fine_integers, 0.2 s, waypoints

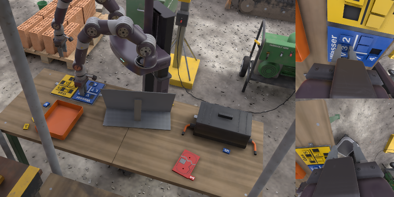R 398 -372 124, -1 0 -100, -65 -76 1, 50. L 392 -21 35, -1 0 -100, -74 -68 1, 24. Base. Camera 741 1306 1270, -39 -61 -69, -87 50 5
39821,-37213,12366,29419,-10916,-162,4986,39192,-2056,3480,28736,-12643,-185,2385,0,0,0

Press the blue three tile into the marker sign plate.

39809,-37218,12368,29407,-10911,-148,4986,39197,-2041,3343,28733,-12645,-182,2385,-1,-15,-4
